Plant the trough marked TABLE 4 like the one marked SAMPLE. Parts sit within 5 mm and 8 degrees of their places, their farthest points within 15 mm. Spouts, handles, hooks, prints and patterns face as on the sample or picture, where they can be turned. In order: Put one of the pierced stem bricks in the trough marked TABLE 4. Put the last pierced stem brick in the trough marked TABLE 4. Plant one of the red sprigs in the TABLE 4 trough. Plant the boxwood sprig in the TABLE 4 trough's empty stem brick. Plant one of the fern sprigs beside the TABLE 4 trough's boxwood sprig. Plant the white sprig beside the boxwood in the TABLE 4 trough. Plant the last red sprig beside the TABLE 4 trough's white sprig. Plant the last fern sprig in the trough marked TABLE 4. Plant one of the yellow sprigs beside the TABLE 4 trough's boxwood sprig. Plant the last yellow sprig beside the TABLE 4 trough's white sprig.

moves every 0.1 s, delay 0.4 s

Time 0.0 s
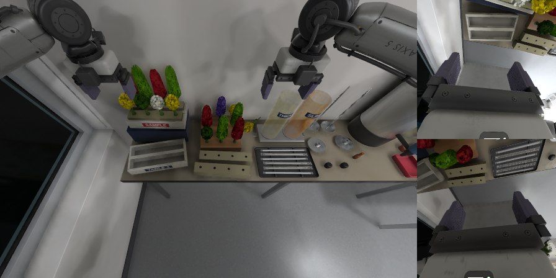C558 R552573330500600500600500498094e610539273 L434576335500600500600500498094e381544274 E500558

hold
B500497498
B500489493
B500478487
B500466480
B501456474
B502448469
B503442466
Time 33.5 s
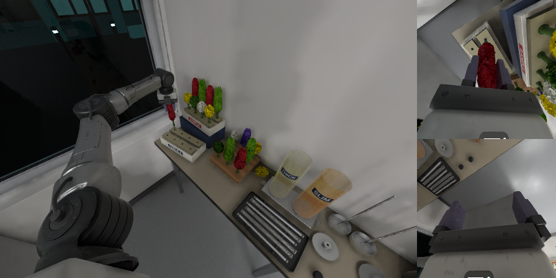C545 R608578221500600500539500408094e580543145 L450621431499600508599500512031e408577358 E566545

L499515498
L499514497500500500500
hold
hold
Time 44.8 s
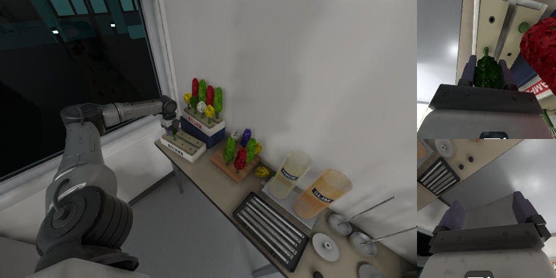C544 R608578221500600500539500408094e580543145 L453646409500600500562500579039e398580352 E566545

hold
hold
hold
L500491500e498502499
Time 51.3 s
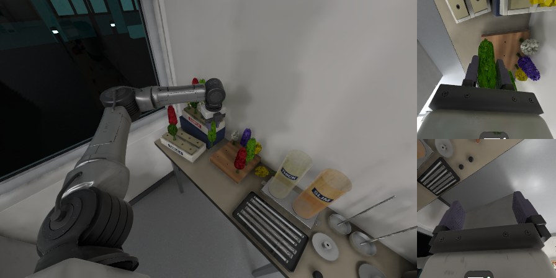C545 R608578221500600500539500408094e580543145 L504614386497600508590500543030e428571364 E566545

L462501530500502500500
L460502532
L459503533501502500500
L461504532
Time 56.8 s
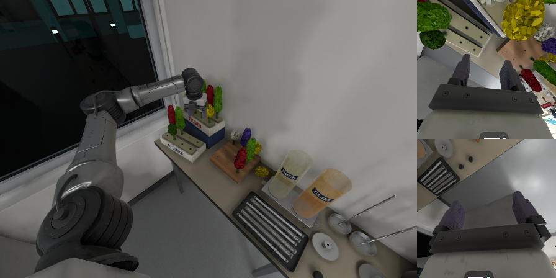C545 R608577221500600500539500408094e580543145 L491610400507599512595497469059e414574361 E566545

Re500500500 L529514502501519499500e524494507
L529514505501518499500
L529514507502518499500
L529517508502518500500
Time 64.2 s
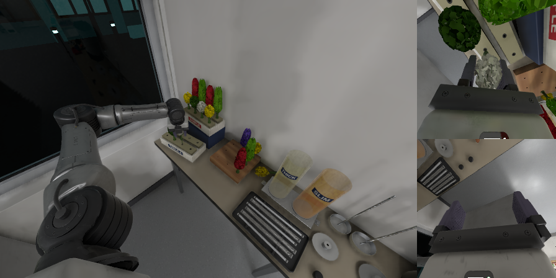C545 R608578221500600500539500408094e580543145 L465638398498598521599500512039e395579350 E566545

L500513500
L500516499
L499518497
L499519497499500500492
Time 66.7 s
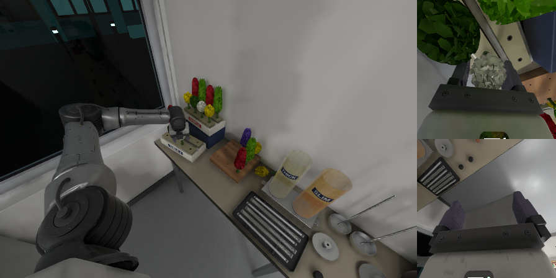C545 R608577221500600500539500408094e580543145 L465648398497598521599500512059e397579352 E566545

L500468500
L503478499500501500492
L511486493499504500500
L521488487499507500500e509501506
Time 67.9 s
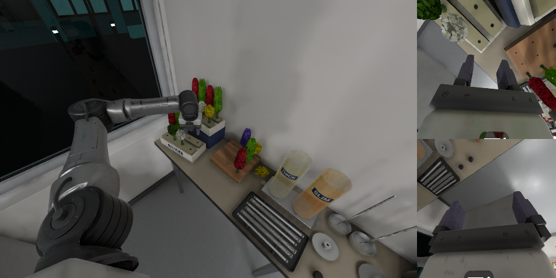C545 R608578221500600500539500408094e580543145 L485624386501598518599501487047e404578356 E566545

L548493474498517501500
L548495474498517500500
L547497473498518500500
L546498473497518501500e544491505
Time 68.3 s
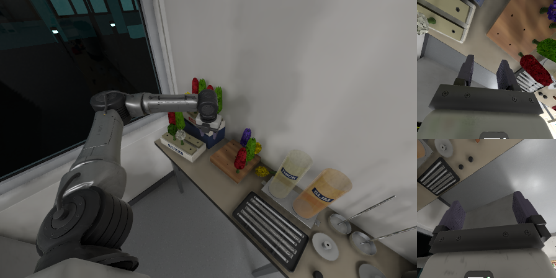C545 R608578221500600500539500408094e580543145 L506619375504599514592502462047e420574362 E566545

L542499476498516501500e543489502
L535501480498513500500e537492500
L522504487499508500500e522500500
L511505493499504500500e511502500
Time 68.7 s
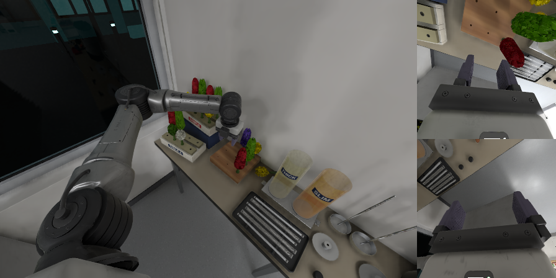C545 R608578221500600500539500408094e580543145 L525617363506599509579501439047e439571366 E566545

L504504498e503501500
L501501500
L500500500
hold
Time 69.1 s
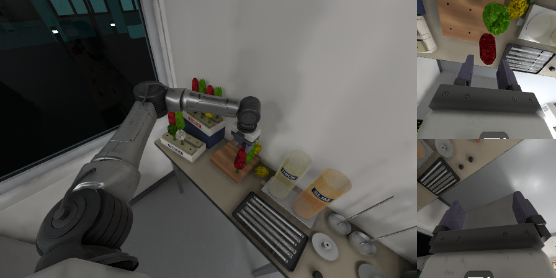C545 R608578221500600500539500408094e580544145 L538618355506600506569500427047e454568366 E566545

L500501500
L500507500
L500514500
L500522500
L500527500
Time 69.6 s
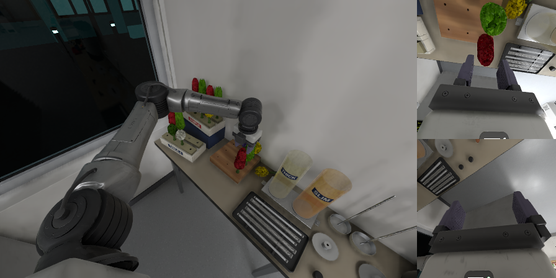C545 R608578221500600500539500408094e580543145 L539619355506600506568500427047e455568366 E566545

L500527500
L500523500500501499492
L500519500
L499515500500500500500
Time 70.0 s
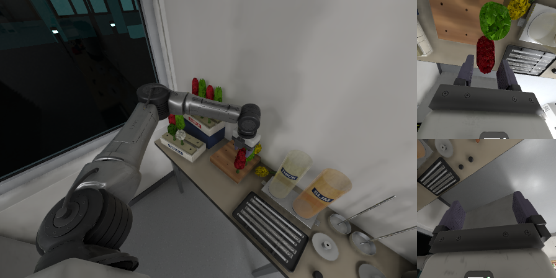C545 R608578221500600500539500408094e580543145 L539626355506600506568500427047e456570366 E566545

L500508500500500500492
hold
L498506498500500501500
L498506498500500501492
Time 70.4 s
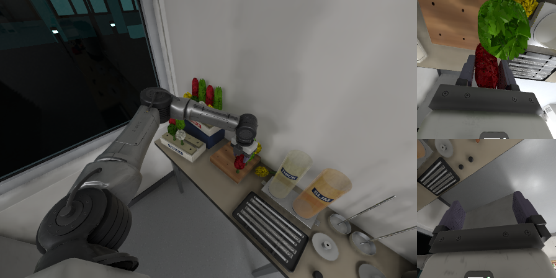C545 R608578221500600500539500408094e580543145 L539635355507600506568499426042e456574366 E566545

hold
hold
L499505499500500501492
hold
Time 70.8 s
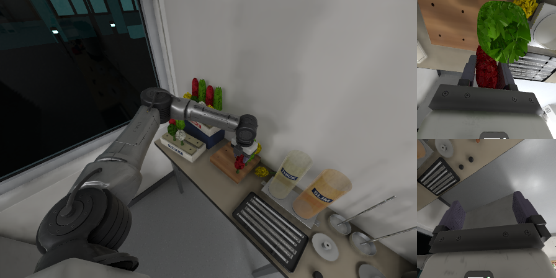C544 R608578221500600500539500408094e580543145 L539635355507600506568500426038e457574366 E566545

hold
L498497499
L498488499500500500492
Re500500500 L499478500e497490500
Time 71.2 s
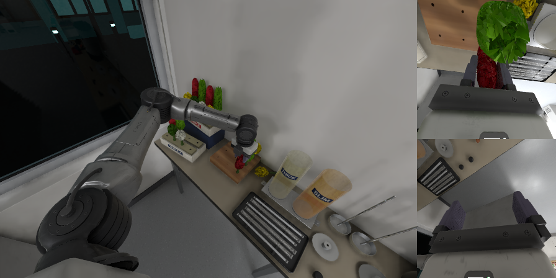C544 R608578221500600500539500408094e580543145 L539635355507600506568500426033e457574366 E566545

L500474502500500500492
L497478504500501500500
L491485507500504500500
L480487514500508500500
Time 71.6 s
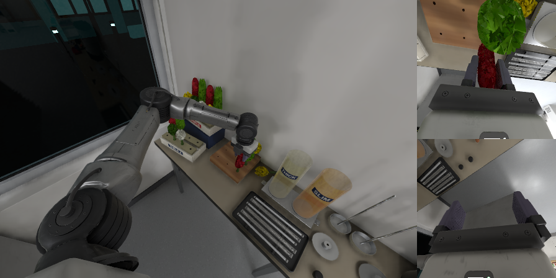C545 R608578221500600500539500408094e580543145 L539632355507600506568500426031e456573366 E566545

L470486522500511500500
L464486528500514500500
L461488530500515500500
L460490532500515501500
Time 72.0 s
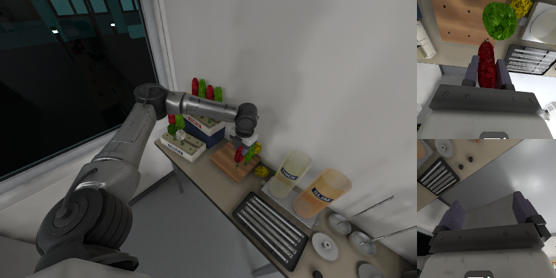C545 R608577221500600500539500408094e580543145 L536623357507600506564500424031e453570367 E566545

L460492533500515501500
L461494534500516500500
L461495534500516500500
L460497534500516500500
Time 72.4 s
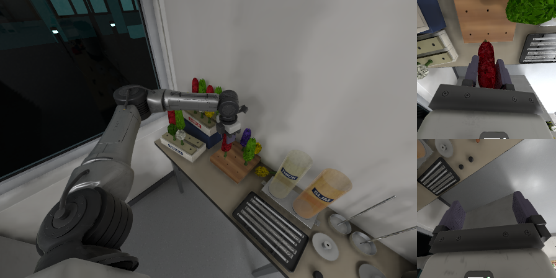C545 R608578221500600500539500408094e580543145 L521618369508600504548500412031e438571366 E566545

L461499534501515500500
L461501535501515500500
L461502535501516500500
L461502534500516500500
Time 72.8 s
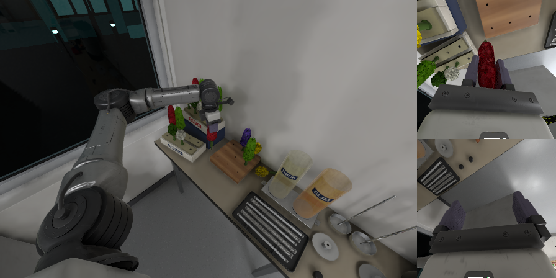C545 R608578221500600500539500408094e580543145 L505615384509600502526499404031e423573363 E566545

L463503533500515500500e489504494
L469504528500512500500e493504496
L477505521501509501500e496503497
L487506512501506501500e498501498
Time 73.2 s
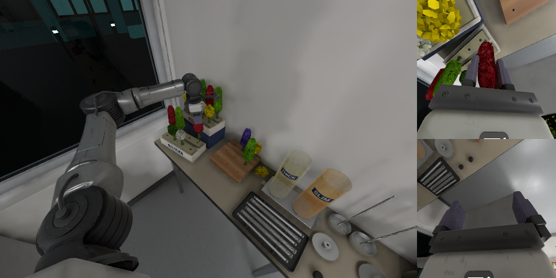C545 R608578221500600500539500408094e580543145 L488616399510600500504500400031e413574360 E566545

L494508505e499501498
hold
L500502500
hold
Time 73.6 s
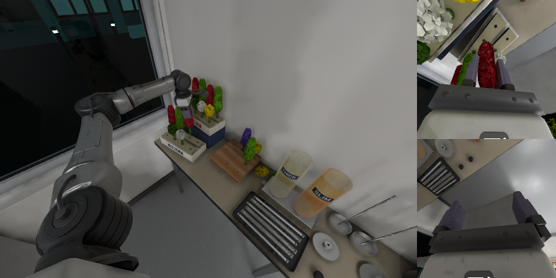C545 R608577221500600500539500408094e580543145 L476617411509600499487500401031e410575359 E566545

hold
L499501499
L499502499
L498504499
L499505499
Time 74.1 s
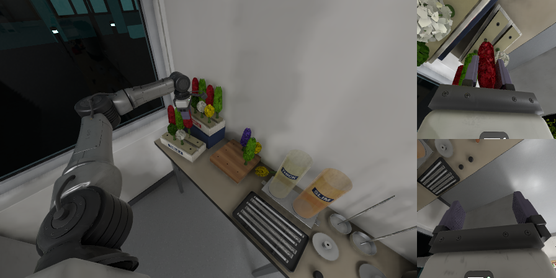C545 R608577221500600500539500408094e580543145 L475619411509600499486500401031e409576358 E566545

L499507500
L500509500
L500512500
L500516499
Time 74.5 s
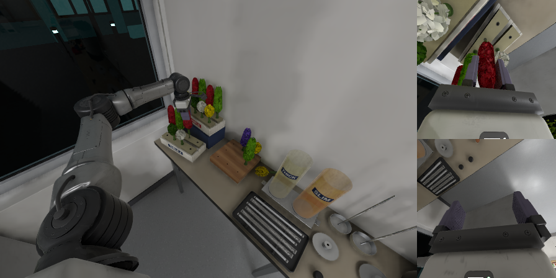C545 R608577221500600500539500408094e580543145 L475620411509600499486500401031e409576358 E566545

L499520499
L498522498
L498522498
L498520497
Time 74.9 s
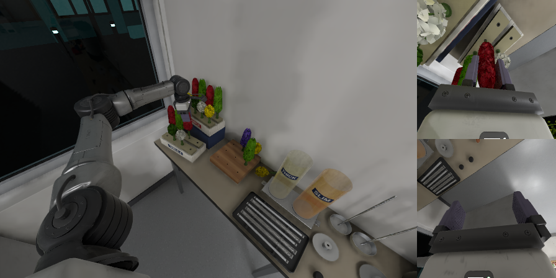C544 R608577221500600500539500408094e580543145 L475623411509600499486500401031e409576358 E566545

L499516497
hold
hold
hold
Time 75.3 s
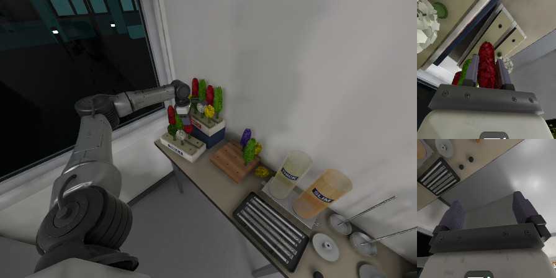C544 R608577221500600500539500408094e580543145 L475628411510600499486500401030e409576358 E566545

L499504497499500500516
L498499498
L499498498
hold
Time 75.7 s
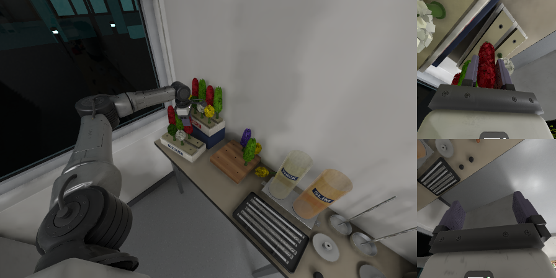C544 R608577221500600500539500408094e580543145 L475629411510600499486501401031e409576358 E566545

hold
L500499500
hold
hold
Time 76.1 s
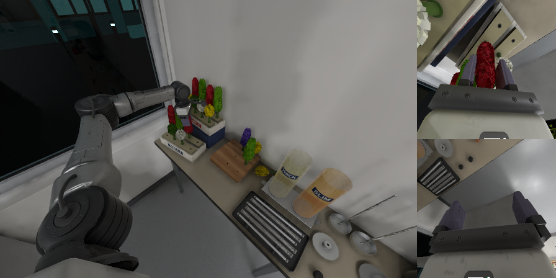C545 R608577221500600500539500408094e580543145 L475629411509600499486500401043e409576358 E566545

hold
L500491501
L500481500
L500470500
L500464500
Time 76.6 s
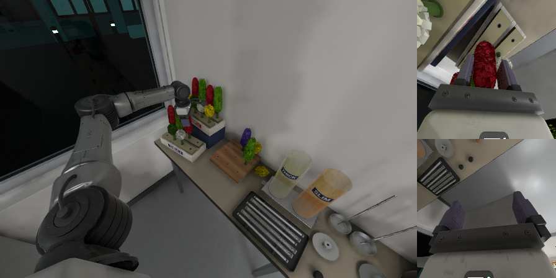C545 R608577221500600500539500408094e580543145 L475629411509600499486500401047e409576358 E566545

L501469500
L504479498
L513488492
L524493487500499500500
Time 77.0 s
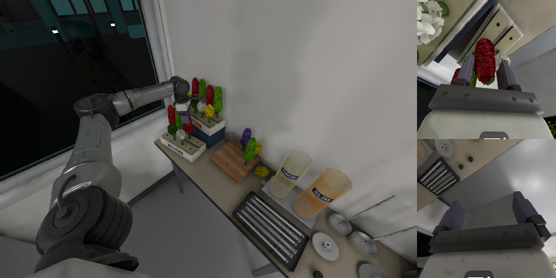C545 R608577221500600500539500408094e580543145 L475621411510600499486500401047e409575358 E566545

L536495480
L544495476500499501500
L548496474500498500500
L549497474500498500500
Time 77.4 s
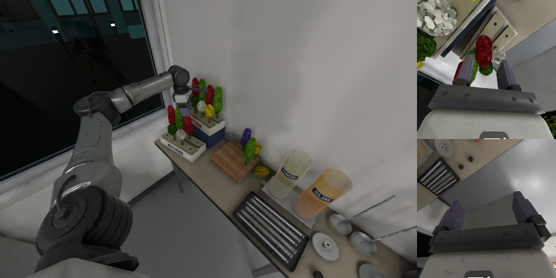C545 R608577221500600500539500408094e580543145 L477611409510600499486500401047e410575359 E566545

Re500499500 L549499475500498500500e531492510
L550501475e534490509
L550501475500499500500
L549504474500498500500
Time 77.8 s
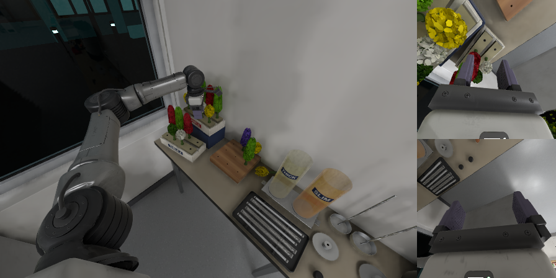C545 R608577221500600500539500408094e580543145 L494609400509600499489500401047e418573362 E566545

L548504474
L548504473500498500500
L548505473e541492501
L547505473500498499500e541492499
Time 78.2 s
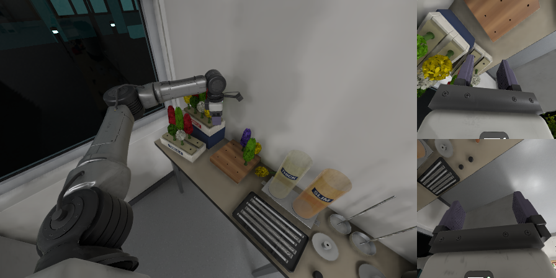C545 R608578221500600500539500408094e580543145 L515610388508600499491500400047e433570365 E566545

L542504475e540497498
L536505479500499500500e535501497
L524507486e524499497
L513507492e512499498
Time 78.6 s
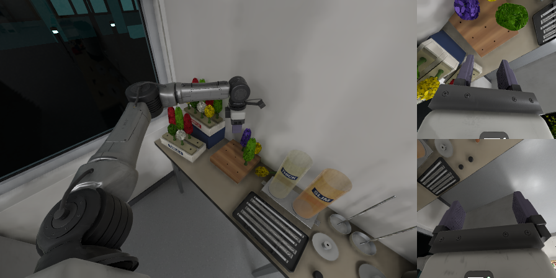C545 R608578221500600500539500408094e580543145 L535612376508600500494500400047e450568366 E566545

L504504497e504501499
hold
hold
hold
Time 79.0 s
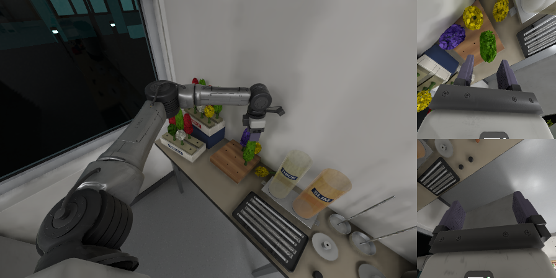C545 R608578221500600500539500408094e580543145 L550614367509600500495500400047e464567365 E566545

hold
hold
L499500501
hold
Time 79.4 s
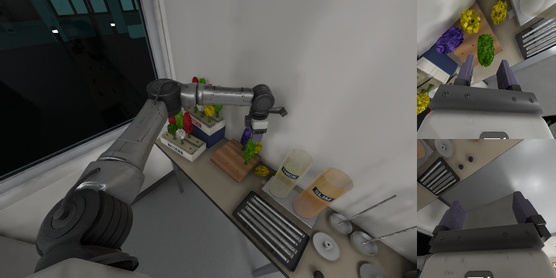C545 R608576221500600500539500408094e580543145 L552614366509600500496500400047e466566365 E566545

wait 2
L500507500
L500515500
L500523500
L500528500
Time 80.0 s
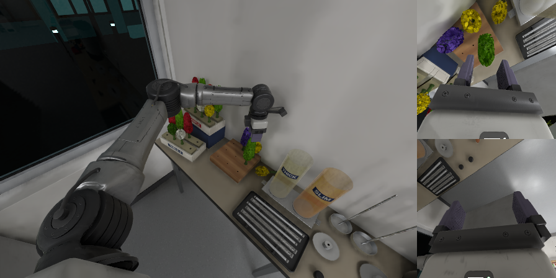C545 R608576221500600500539500408094e580543145 L551614366509600500495500400047e465566365 E566545

L500527500
L500523500
L500517500
L500513500500500500492
